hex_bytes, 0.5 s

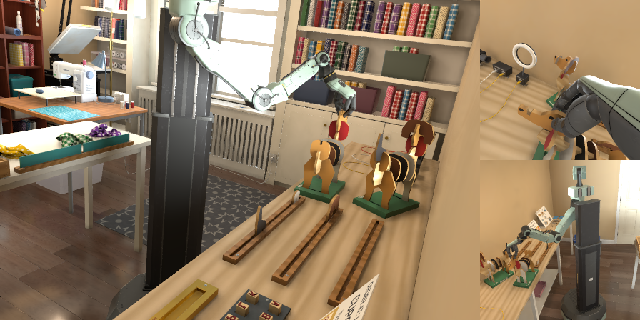R 511 288 1740, 14 97 19, 85 -2 -53, 7, tips 19 41 149, 31 66 151, 9 67 150, -13 52 67. Base. Camera 632, 3 31 95, 99 -11 0

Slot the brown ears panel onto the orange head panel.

800800800800800800C4C7FF7948017FB89D7F37F68987FD8007D5888800800800
